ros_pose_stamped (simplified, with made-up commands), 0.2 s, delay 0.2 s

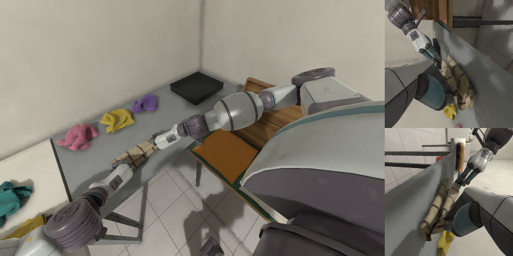R 603 -215 880, 84 0 -54, 0 100 0, 0, tips 21 51 153, 31 66 156, 7 53 150. L 587 5 881, 85 0 -53, 0 100 0, 0, tips 21 -49 153, 30 -62 155, 7 -58 153. Base. Head -45 48. Camera 186 -56 1408, 47 -47 -74, -71 -71 0
right_pose: {position: {x: 0.6029, y: -0.2148, z: 0.8801}, orientation: {x: 0.001, y: 0.876, z: -0.001, w: 0.482}}
right_gripper: {position: 0.0000}
right_thumb: {thumb_x: 0.0213, thumb_y: 0.0511, thumb_z: 0.1532}
right_index: {index_x: 0.0314, index_y: 0.0662, index_z: 0.1560}
right_middle: {middle_x: 0.0071, middle_y: 0.0533, middle_z: 0.1504}
left_pose: {position: {x: 0.5868, y: 0.0050, z: 0.8808}, orientation: {x: 0.002, y: 0.876, z: 0.000, w: 0.483}}
left_gripper: {position: 0.0000}
left_thumb: {thumb_x: 0.0214, thumb_y: -0.0490, thumb_z: 0.1529}
left_index: {index_x: 0.0305, index_y: -0.0618, index_z: 0.1547}
left_middle: {middle_x: 0.0069, middle_y: -0.0580, middle_z: 0.1533}
base: {forward: 0.0000, left: 0.0000, turn_left: 0.000}
head: {pan: -0.784, tilt: 0.839}

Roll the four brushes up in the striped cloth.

right_pose: {position: {x: 0.5848, y: -0.2170, z: 0.8639}, orientation: {x: 0.000, y: 0.867, z: -0.003, w: 0.499}}
right_thumb: {thumb_x: 0.0258, thumb_y: 0.0854, thumb_z: 0.1370}
right_index: {index_x: 0.0279, index_y: 0.0378, index_z: 0.1426}
right_middle: {middle_x: 0.0067, middle_y: 0.0492, middle_z: 0.1486}
left_pose: {position: {x: 0.5689, y: 0.0073, z: 0.8647}, orientation: {x: 0.003, y: 0.865, z: 0.001, w: 0.502}}
left_thumb: {thumb_x: 0.0255, thumb_y: -0.0833, thumb_z: 0.1367}
left_index: {index_x: 0.0280, index_y: -0.0371, index_z: 0.1426}
left_middle: {middle_x: 0.0070, middle_y: -0.0488, middle_z: 0.1476}
base: {forward: -0.0001, left: 0.0000, turn_left: 0.000}
